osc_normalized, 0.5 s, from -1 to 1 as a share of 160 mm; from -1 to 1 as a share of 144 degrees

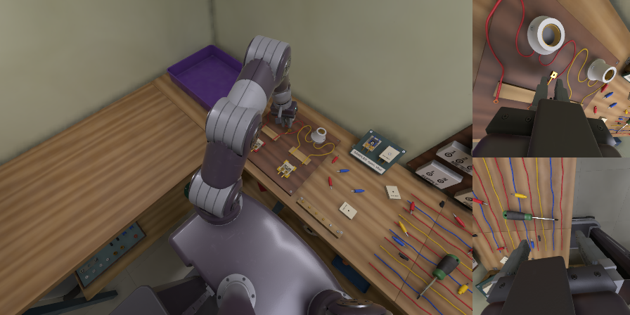R 347 -428 172, 1 0 -100, -99 -13 -1, 94. L 527 277 53, 22 -25 -94, 29 -91 30, 18. Base. Camera -12 46 732, 34 34 -88, 71 -70 0

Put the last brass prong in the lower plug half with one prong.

[0.000, 0.000, 0.000, 0.000, 0.000, 0.000, -1.00, -0.027, -0.019, -0.005, -0.029, 0.082, 0.265, 0.63, 0.000, 0.000, 0.000]
